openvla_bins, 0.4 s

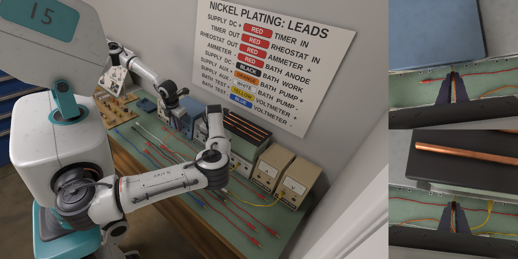R 98 107 1014, 9 65 76, 73 47 -49, 10. L -80 -7 1134, 11 63 77, 73 47 -49, 11. Base. Camera 778, 7 -78 -63

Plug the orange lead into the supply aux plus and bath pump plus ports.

132 125 132 128 128 128 0 132 126 132 128 128 128 0 128 128 128
